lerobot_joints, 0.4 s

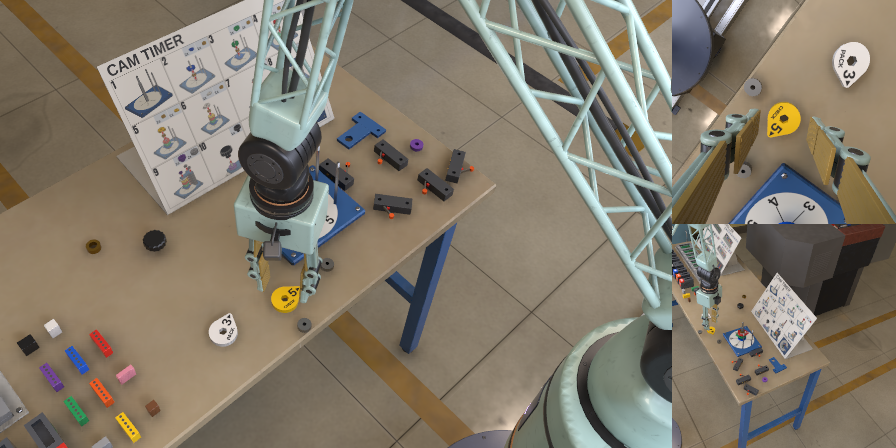R joints -21 39 132 -2 9 82, 557 197 866, 0 -1 -100, 86 51 0, 62. Torso joints 155. Camera 85 585 1860, 41 -43 -80, -68 -73 5
{"j1.pos": -20.7, "j2.pos": 38.8, "j3.pos": 131.9, "j4.pos": -2.1, "j5.pos": 9.3, "j6.pos": 82.0, "grip.pos": 35, "t1.pos": 155.2}

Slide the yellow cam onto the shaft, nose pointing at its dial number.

{"j1.pos": -20.4, "j2.pos": 39.3, "j3.pos": 131.9, "j4.pos": -0.2, "j5.pos": 8.7, "j6.pos": 80.3, "grip.pos": 35, "t1.pos": 155.3}
